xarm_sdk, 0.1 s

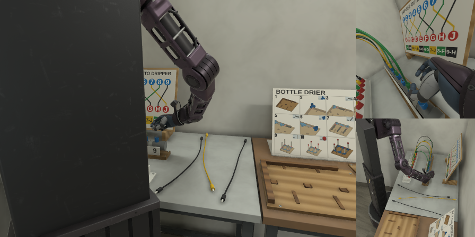R 324 -324 118, 20 84 -50, 97 -24 -1, 11, tips 14 23 90, 15 56 92, 5 36 62, -8 34 55, -18 32 50. Base. Camera -544 36 420, 84 -47 -27, -50 -87 -1
arm.set_servo_cartesian([324.4, -323.6, 117.5, -179.1, -59.8, 75.3])
arm.set_gripper_position(118)
arm.move_thumb(14.2, 22.6, 90.2)
arm.move_index(14.5, 56.5, 91.8)
arm.move_middle(5.1, 36.3, 61.9)
arm.move_ring(-8.0, 33.8, 55.2)
arm.move_little(-17.7, 32.5, 50.1)
base.move(0.0, 0.0, 0.0)

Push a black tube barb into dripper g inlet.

arm.set_servo_cartesian([321.8, -336.3, 125.7, -176.1, -52.1, 69.8])
arm.move_thumb(13.9, 22.2, 90.9)
arm.move_index(14.3, 56.6, 92.2)
arm.move_middle(5.1, 36.7, 61.5)
arm.move_ring(-8.0, 33.1, 54.6)
arm.move_little(-17.6, 32.5, 50.2)
